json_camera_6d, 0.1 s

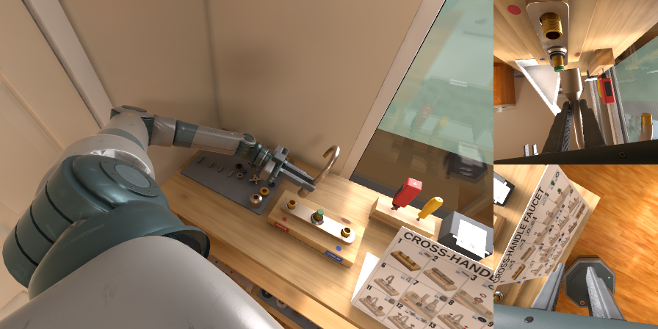R 488 275 301, 0 66 75, -21 73 -65, 40. L 214 68 758, 86 50 -4, 42 -68 60, 17. Base. Head 47 48. Camera 815, 0 -67 -75
{"right": {"position": [0.488, 0.275, 0.301], "rotation": [0.978, 0.154, -0.142, -0.209, 0.733, -0.647], "gripper": 0.040}, "left": {"position": [0.214, 0.068, 0.758], "rotation": [-0.273, 0.537, 0.798, 0.424, -0.677, 0.601], "gripper": 0.017}, "base": [0.000, 0.000, 0.000], "head": [0.825, 0.840]}

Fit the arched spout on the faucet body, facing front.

{"right": {"position": [0.488, 0.275, 0.301], "rotation": [0.978, 0.154, -0.142, -0.209, 0.734, -0.647], "gripper": 0.040}, "left": {"position": [0.231, 0.089, 0.737], "rotation": [-0.069, 0.633, 0.771, 0.407, -0.688, 0.601], "gripper": 0.007}, "base": [0.000, 0.000, 0.000], "head": [0.825, 0.840]}
